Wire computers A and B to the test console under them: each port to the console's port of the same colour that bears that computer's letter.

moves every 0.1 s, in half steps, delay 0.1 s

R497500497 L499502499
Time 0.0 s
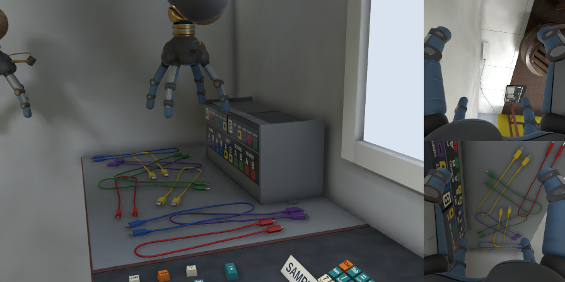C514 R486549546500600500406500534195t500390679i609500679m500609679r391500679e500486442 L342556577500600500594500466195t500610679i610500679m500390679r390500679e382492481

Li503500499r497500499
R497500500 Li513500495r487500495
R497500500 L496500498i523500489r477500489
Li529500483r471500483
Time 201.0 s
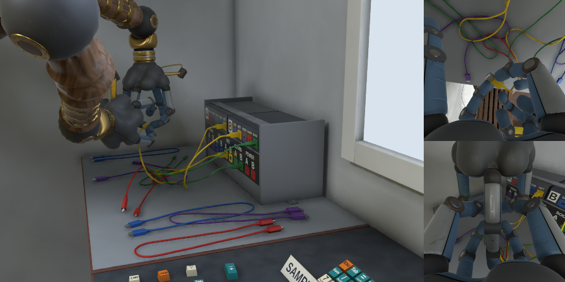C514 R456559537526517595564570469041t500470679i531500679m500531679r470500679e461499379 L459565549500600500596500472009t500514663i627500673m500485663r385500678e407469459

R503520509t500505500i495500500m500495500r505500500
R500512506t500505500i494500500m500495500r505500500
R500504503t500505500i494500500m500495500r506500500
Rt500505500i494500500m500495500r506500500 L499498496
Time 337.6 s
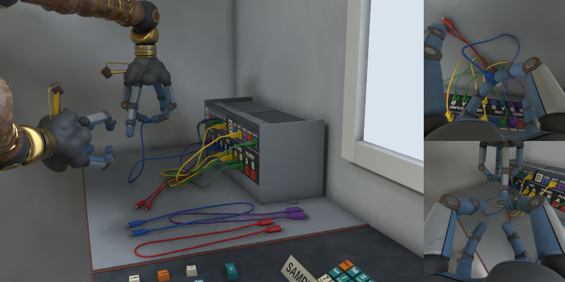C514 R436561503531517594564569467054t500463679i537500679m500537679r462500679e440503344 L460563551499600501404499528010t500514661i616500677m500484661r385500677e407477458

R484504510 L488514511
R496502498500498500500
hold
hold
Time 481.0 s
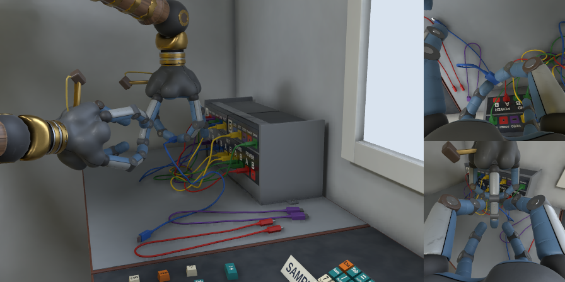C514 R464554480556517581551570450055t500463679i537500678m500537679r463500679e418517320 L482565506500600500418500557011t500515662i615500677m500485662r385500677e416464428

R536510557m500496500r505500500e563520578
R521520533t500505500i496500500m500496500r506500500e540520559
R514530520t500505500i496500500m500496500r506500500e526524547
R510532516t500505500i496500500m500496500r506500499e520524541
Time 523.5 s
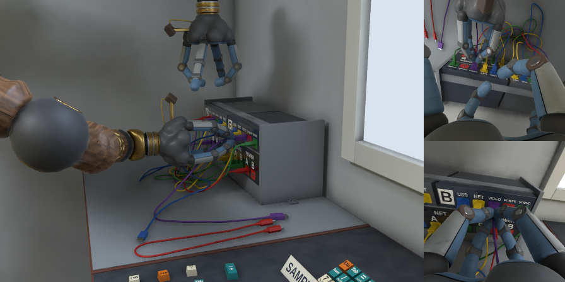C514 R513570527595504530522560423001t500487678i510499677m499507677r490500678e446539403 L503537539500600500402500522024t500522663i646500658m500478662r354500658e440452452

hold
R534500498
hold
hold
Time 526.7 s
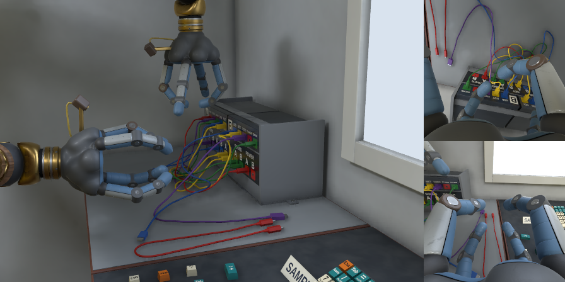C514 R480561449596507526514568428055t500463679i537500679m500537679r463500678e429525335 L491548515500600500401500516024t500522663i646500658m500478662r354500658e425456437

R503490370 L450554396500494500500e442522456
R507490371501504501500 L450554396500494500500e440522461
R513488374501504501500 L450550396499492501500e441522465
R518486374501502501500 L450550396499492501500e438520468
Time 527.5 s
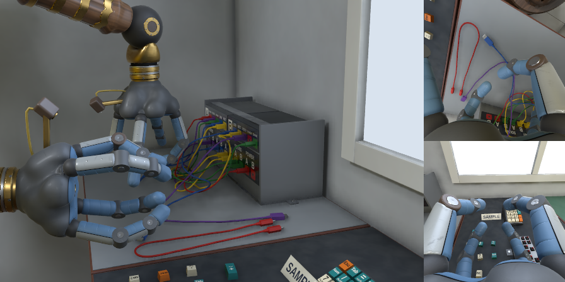C514 R486556395597509524511570429055t500463679i537500679m500537679r463500679e400486300 L471572471500600501400500505024t500522663i646500658m500478662r354500658e389466416

R518494430e410518470 L490566484
R512496452e440520483 L496544496
R505498476 L500524500
hold
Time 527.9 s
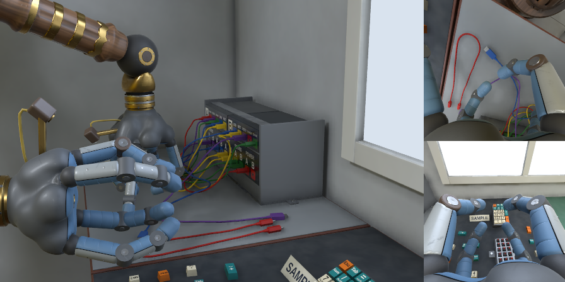C514 R490554382597509523511570429055t500463679i537500679m500537679r463500678e378487293 L469584468499600500400499504024t500522663i646500658m500478662r354500658e387474415

hold
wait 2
L497500497
hold
R497502500
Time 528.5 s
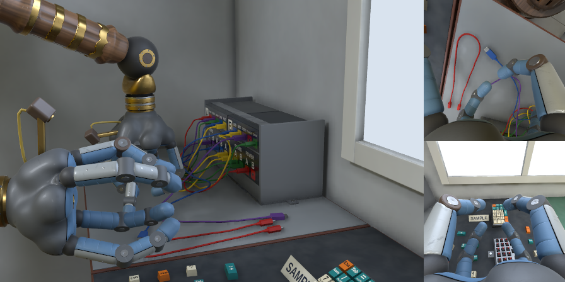C514 R490554382597509523511570429055t500463679i537500679m500537679r463500678e377487293 L469585468499600500400499504024t500522663i646500658m500478662r354500658e387474415

hold
R497502497
hold
hold
L497516491
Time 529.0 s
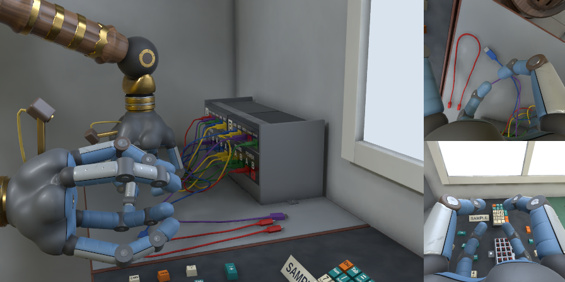C514 R490554382597509523511570429055t500463679i537500679m500537679r463500678e377487293 L469585468499600500400499504024t500522663i646500658m500478662r354500658e387474415

L495536486500504500500
L492556480501508499500
L492566477501508499500
L492562477500506500500e508536503
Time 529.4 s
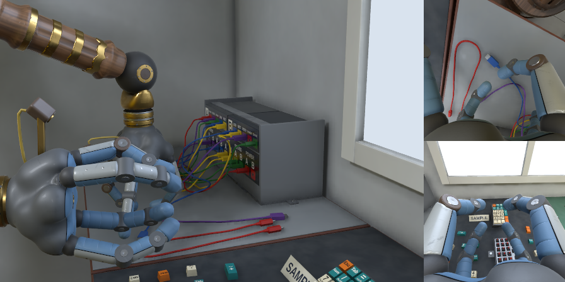C514 R490554382597509523511570429055t500463679i537500679m500537679r463500678e377487293 L468594465500600500400500508024t500522663i646500658m500478662r354500657e386479414

L493550481499506499500e520510506
L496538487e524502508
L497526494
L497520497
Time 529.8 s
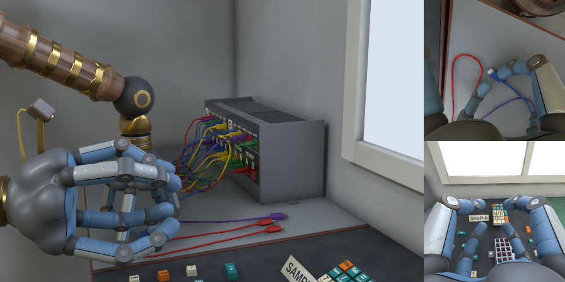C514 R490554382597509523511570429055t500463679i537500679m500537679r463500678e377487293 L467604462500600500401500511024t500522663i646500658m500478662r354500657e387484414

L497518497t500497500m500502500
L500514497t500495500m500504500
L499508499t500495500m500504500
L499506499t500495500m500504500
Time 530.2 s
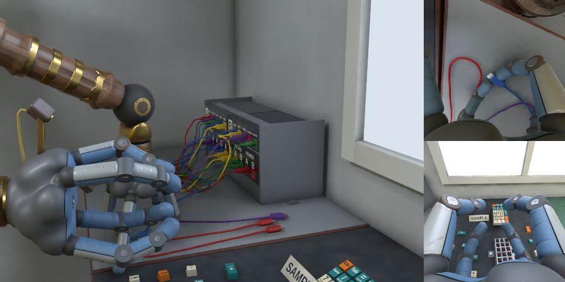C514 R490554382597509523511570429055t500463679i537500679m500537679r463500678e377487293 L467607462500600500401500511018t500518662i646500658m500481662r354500657e387486415

Lt500495500m500504500
L499508499t500501500m500500501
Lt500495496i498500502m500509494r504500503
L499508499t500489492i494500505m500518487r507500506
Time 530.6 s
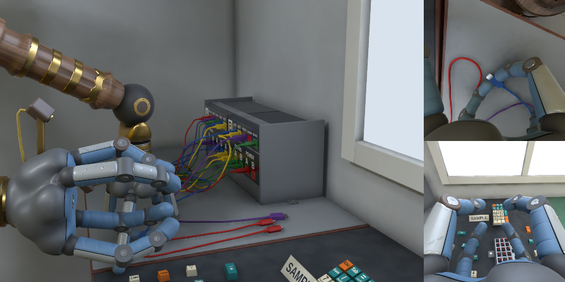C514 R490554382597509523511570429055t500463679i537500679m500537679r463500678e377487293 L467607462500600500401500511013t500515662i646500658m500483662r354500657e387486415

L499504499t500484488i493500506m500524481r508500506
L499494499t500485489i492500506r508500506
L499482499i492500506r508500506
L497476497i492500506r508500506
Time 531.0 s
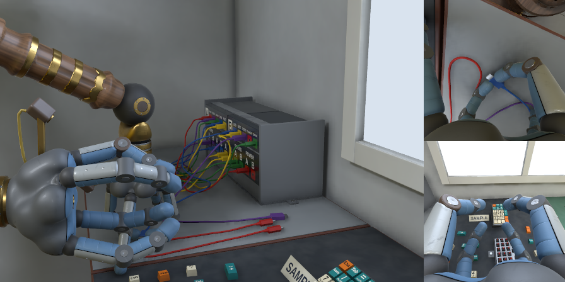C514 R490554382597509523511570429055t500463679i537500679m500537679r463500678e377487293 L467606462500600500401500511010t500514661i638500664m500484661r360500662e387486415

L497472497i492500505r508500505e514476503
L497462497i492500505r508500505
L500450500i492500505r508500505
L505434509i492500505r507500504
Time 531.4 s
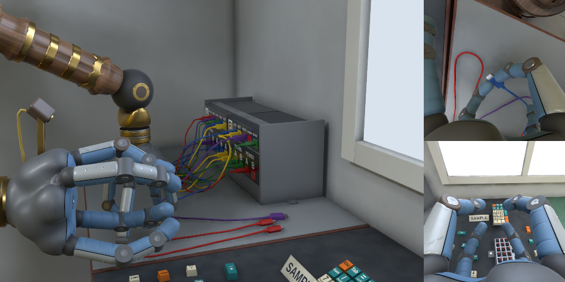C514 R490554382597509523511570429055t500463679i537500679m500537679r463500678e377488293 L467598462500600500401500511010t500514661i628500671m500484661r370500668e386481414

L511424520501498501500i492500504r506500504e524450508
L518428536501484501500r506500504
L524442546500468500500
L519462540500450500500i496500502r507500504
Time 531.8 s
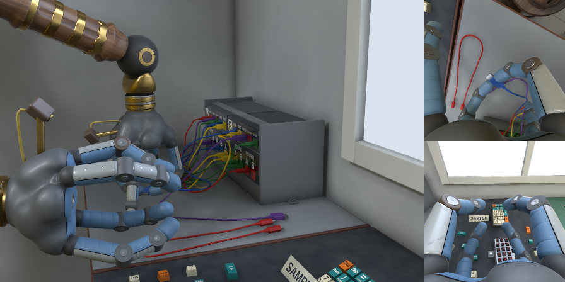C514 R490554382597509523511570429055t500463679i537500679m500537679r463500678e377487293 L470583468500600500400500503010t500514661i619500675m500484661r377500673e388471415

L511472529500438500500r507500503e536480515
L505478523500434500500e532482513
R496500498 L505478523501432501500e532480513
R491502511501496501500e499520501 L505480523501432501500e535484513
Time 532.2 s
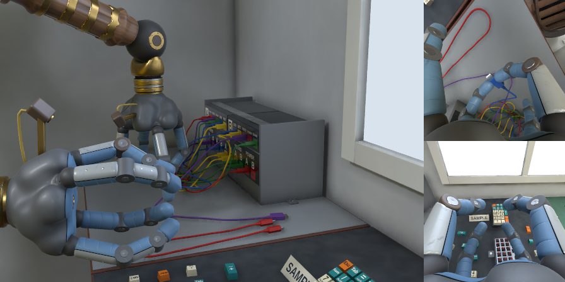C514 R490554382597509523511570429055t500463679i537500679m500537679r463500678e377488293 L473576475500600500409500458010t500514661i616500677m500484661r384500677e393467417

R482506525501492501500e484536501 L507480521500434500500e532488513
R471506542500488500500e500528503 L505478523501434499500e529488513
R461508560500482500500e523514506 L505480523503434500500e535488516
R452510580500478503500e537508509 L507480521500432500500e535488516
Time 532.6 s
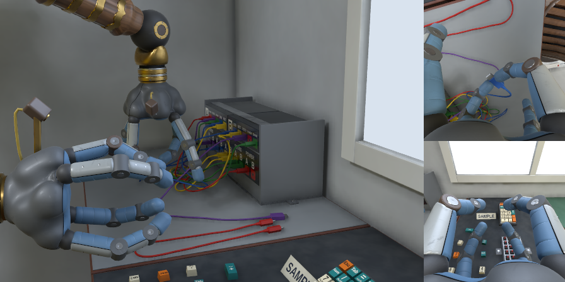C514 R486555390595509530515570430055t500463679i537500679m500537679r463500678e372492292 L475571480500600500442500418010t500514661i616500677m500484661r385500677e396464419

R447510592498474504500 L507480521500432500500e535492516
R441510598497472503500 L505480523500434500500e531490515
R441512598499472501500 L505478523500434500500e532490516
R441512598500472503500 L505478520500432500500e534490518
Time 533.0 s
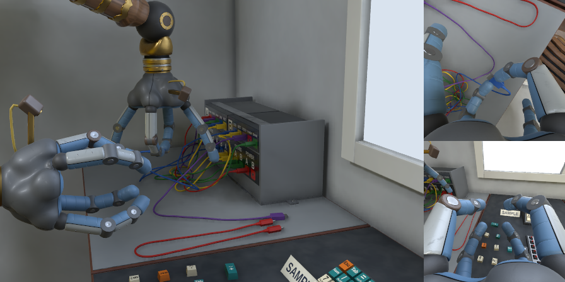C514 R474557411587512547526569433055t500463679i537500679m500537679r463500678e378494294 L477567486500600500490500401010t500514661i616500677m500484661r385500677e400461420

R441512598498470504500 L505480520501432501500e532490516
R441510598497470503500 L505480523503434500500e535496519
R443510596500472503500 L507478524501434499500e535496519
R441512598500472503500 L505478523500432500500e535492519
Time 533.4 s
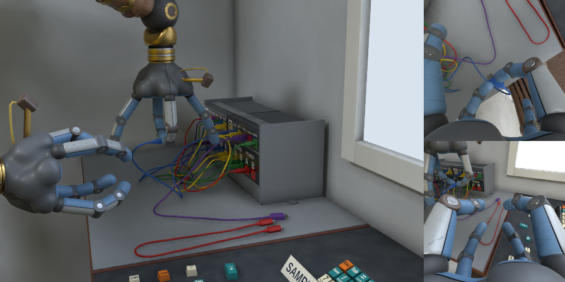C514 R461559434576514564538569439055t500463679i537500679m500537679r463500678e388498297 L478562491500600500540500408010t500514661i616500677m500484661r385500677e403459422

R443512594498472504500 L507482521500434500500e536494521
R450510584497474503500 L515502524500442500500e548508524
R458508568499478501500 L522522526500454500500e555520525
R469506549500484503500 L522532520500474500500
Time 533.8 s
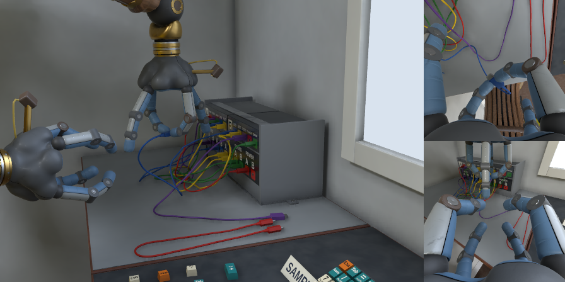C514 R449561455562517577548569446055t500463679i537500679m500537679r463500678e403503305 L481560497500600500577500437010t500514661i616500677m500484661r385500677e408459425

R478504532501490501500 L517532512
R487502515500494500500 L508520503501500499500
hold
hold
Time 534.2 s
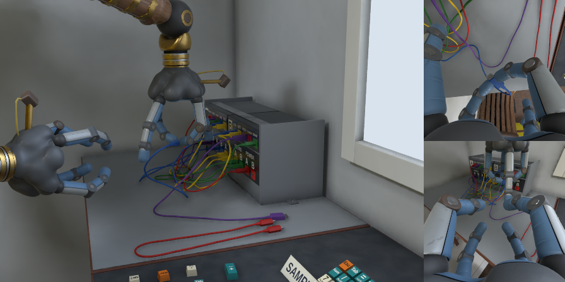C514 R446562462557517581551570449055t500463679i537500679m500537679r463500678e409505309 L485566500500600500582500443010t500514661i616500677m500484661r385500677e413464427

hold
hold
hold
R500502497 L499500499500498500500
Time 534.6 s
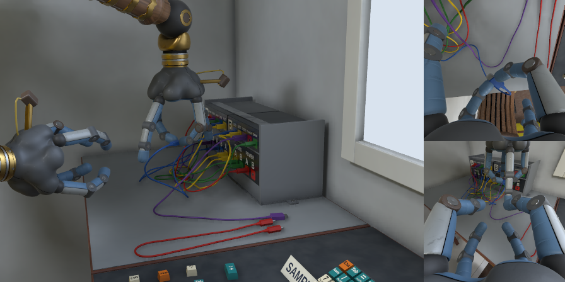C514 R445562462556517581551570449055t500463679i537500679m500537679r463500678e409505309 L485566499500600500582500442010t500514661i616500677m500484661r385500677e413464427

R502502496
hold
R499502496
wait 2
R510496496 Lt500488491i499500500m500519486
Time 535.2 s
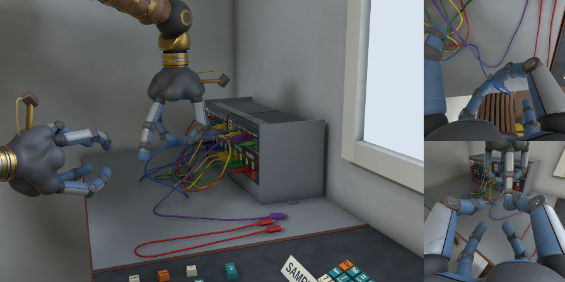C514 R446562461556517581551570449055t500463679i537500679m500537679r463500678e409505309 L485566500500600500582500443010t500514661i616500677m500484661r385500677e413464427

R526488495 Lt500490492m500516488
R543478495 Lt500491494m500514490
R555472500 Lt500492494m500513491
R563480528 Lt500493495m500512492
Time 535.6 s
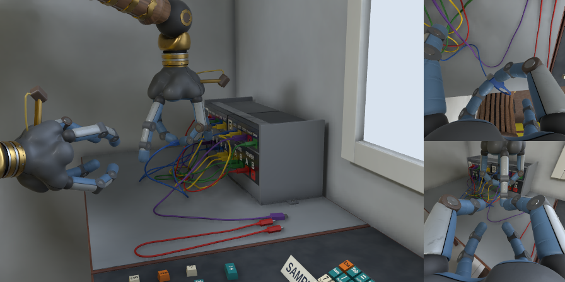C514 R451559461556517581551570450055t500463679i537500679m500537679r463500678e411501309 L485566500500600500582500443010t500514662i615500677m500484662r385500677e413464427

R568488559 Lm500511493
R574496592 Lt500494495m500510493
R577500609t500503500i498500500m500498500r502500500 Lt500494496i501500500
R559506590t500505500i496500500m500496500r504500500
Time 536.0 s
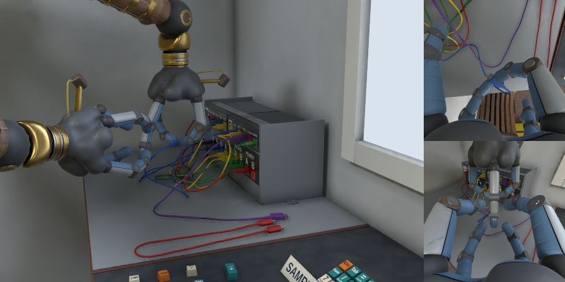C514 R467556473556517581551570450055t500463679i537500679m500537679r463500678e427499320 L485566500500600500582500443010t500514662i615500677m500484662r385500677e413464427

R536512557t500505500m500496500 Lm499510494
R519522532t500505500i496500500m500495500r504500500 Lt500494496m499509494
R512530519t500505500i496500500m500495500r504500500
R510532513t500505500i496500500m500495500r504500500
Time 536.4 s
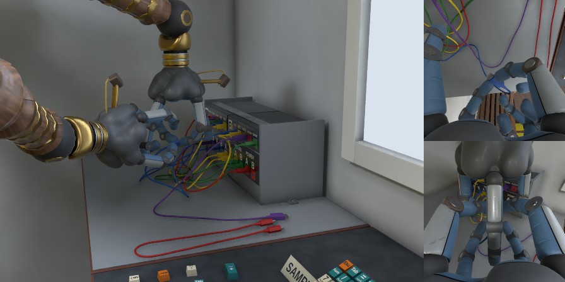C514 R477558489556517581551570450045t500469679i533500679m500533679r467500679e439502335 L485566500500600500582500443011t500514662i616500677m500484662r385500677e413464427

R507528510t500505500i496500500m500495500r504500500 L499502499
R505520509t500505500i495500500m500495500r504500500 Lm500509494
R503512506t500505500i495500500m500495500r504500500
R501504501t500505500i495500500m500495500r505500500
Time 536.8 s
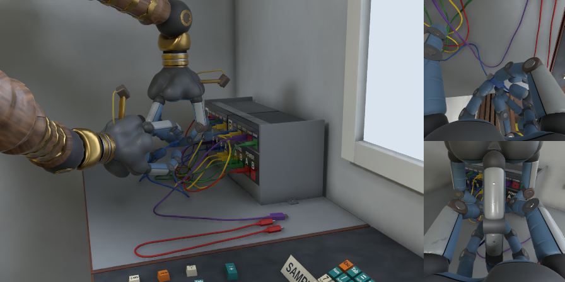C514 R479564492556517581551570450033t500475679i528500679m500527679r471500679e440507338 L485566500500600500582500443011t500514662i616500677m500484662r385500677e413464427

R499500499t500505500i495500500m500495500r505500500 L497498497
R497498497t500505500i495500500m500495500r505500500
Rt500506500i495500500m500495500r505500500 L499498496
R500498497t500506500i495500500m500495500r505500500 L500498497
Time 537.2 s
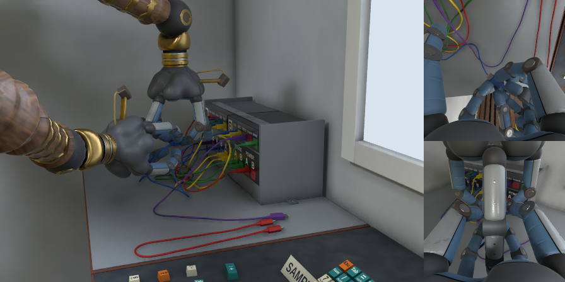C514 R479564492556517581551570450022t500481679i523500679m500522679r476500679e440507339 L484566500500600500582500443011t500514662i616500677m500484662r385500677e413464427

R500498500t500506500i495500500m500494500r505500500 L499496499
R501500501t500506500i495500500m500494500r505500500
R501500501t500501500i494500500m500494500r505500500 L497498497t500496497m500507495
R501498501t500499499i494500500m500499499r506500500 L497498497t500499499m500503498
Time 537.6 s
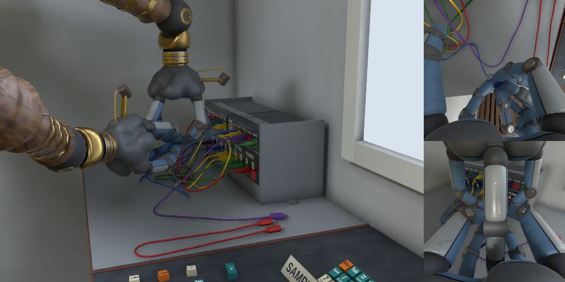C514 R480563493556517581551570450008t500488680i517500679m500516680r482500679e441507339 L485565500500600500582500443011t500514662i616500677m500484662r385500677e413463427

Ri494500500r503500500 L497498497t500501500m499500500
R500498500m501500499r501500499 L497498497t500501500m499499500
Rt500506498i494500496m501491497r507500496 Lt500502500m499498500
R500498497t500508496i491500493m500488494r512500493 L497498497t500502499m499497499
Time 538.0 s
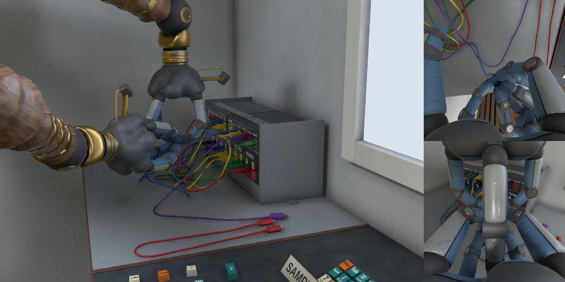C514 R480563493556518581551570449009t500487679i513500680m500515679r484500680e441506340 L485564500500600500582500443014t500516663i616500677m501483663r385500677e413463427

Rt500508496i490500493m500488494r512500493 L499496499t500505500i502500499m500496500r498500499
Ri490499494m499488494r512501494 L503486503i512500493m500497500r487500494
R499500499t500507496i489499493m499487493r512501493 L507476510i517500491r480500489
Rt500508496i488499493r513501493 L510464516i517500490e538480528
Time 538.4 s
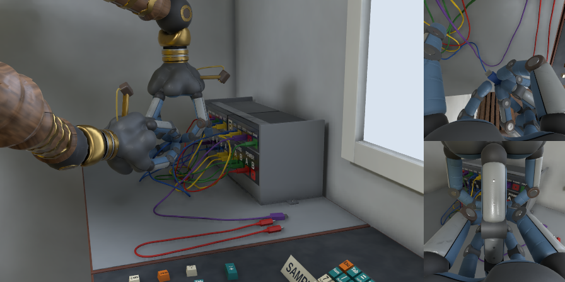C514 R480562493556517581551570449002t500490678i511501678m501512679r487499678e441506340 L485563500500600500582500443022t500520662i619500676m500479662r381500675e413462427

Rt500509495i486499492m499485491r514501492 L512456519i516500489r485500489e536470529
R497502497 L516440523i513500490r488500491e537464533
L516428529i510500492
L502416537r494500496
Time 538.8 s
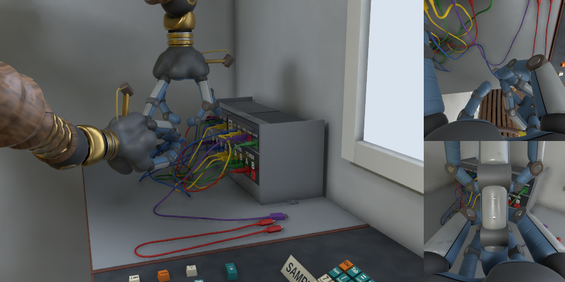C514 R480562494556517581551570449001t500491678i511501678m501512679r488499678e442506340 L488553505500600500582500443023t500521663i640500663m500479662r360500662e416456430

L485414542e528450535
L471422539i501500499e522450532
L465438533i501500499e519460529
L473456523
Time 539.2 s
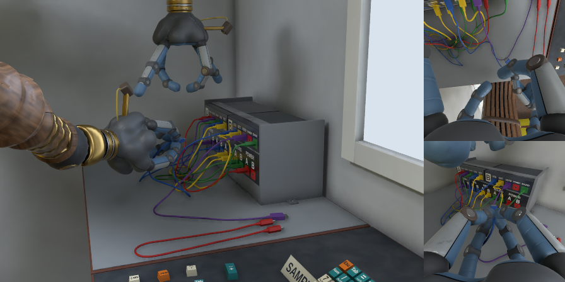C514 R480562494556517581551570449001t500491678i511501678m501512679r488499678e441506340 L486535514500600500582499443023t500521663i645500658m500479662r354500658e417446433

L481472515
L490486507
hold
hold
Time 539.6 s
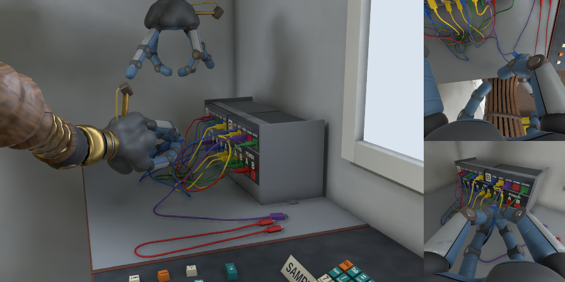C514 R480562493556517581551570449001t500491678i511501678m501512679r488499678e441506340 L482528518500600500582500443023t500521663i646500658m500479662r354500658e416442434

hold
hold
R497500497
R496500498
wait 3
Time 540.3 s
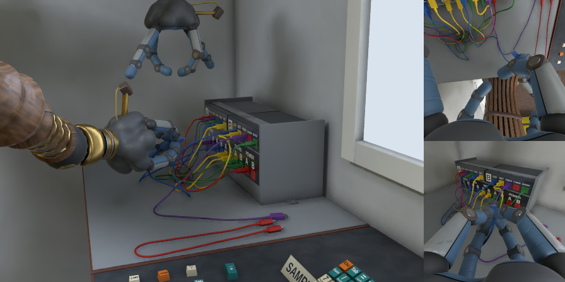C514 R480562494556517581551570449001t500491678i511501678m501512679r488499678e442506340 L482528518500600500582500443023t500521663i646500658m500479662r354500658e416442434

R493504513501504499500 L500496514e541516522
R488508531501510499500 L502490531500504500500e556530529
R482512559500516497500 L506492555500516500500
R477516580500522497500 L508496572500530500500t500503500m500498500
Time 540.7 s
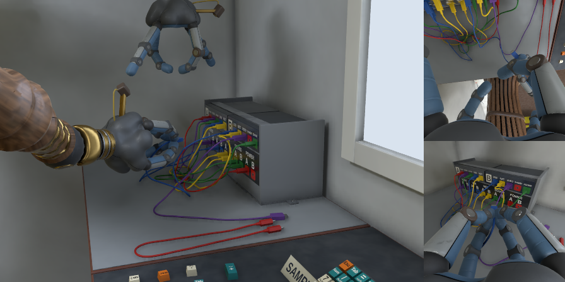C514 R479563498560516578549570447001t500491678i511501678m501512679r488499678e443509344 L483526523500600500581500441023t500521663i646500658m500479662r354500658e419445435

R471518600502528496500 L507506571500546500500
R464522610502532496500 L503516555500556500500t500502500e561484564
R462522608500532497500 L501522538500558500500e550482558
R464520601500530497500 L501522530501556499500
